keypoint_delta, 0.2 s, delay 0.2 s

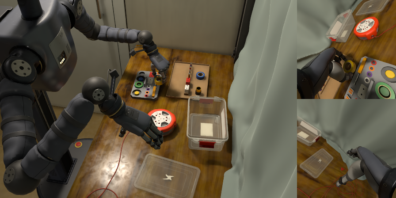R -52 740 561, 0 100 0, 98 0 -19, 96, tips 15 -12 123, 21 106 124, 4 106 125, -13 107 122, -28 104 102. L 19 1036 1149, 2 100 -2, -69 3 72, 26, tips 15 -18 124, 15 -73 125, 7 -45 63, -10 -43 56, -22 -42 51. Base. Camera 1123, -3 72 70, 100 4 0

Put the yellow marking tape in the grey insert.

R500500500500500500500500500 L409503484508499490486500510t501483497i501515497m500500500r500500500l500500500 B500500500
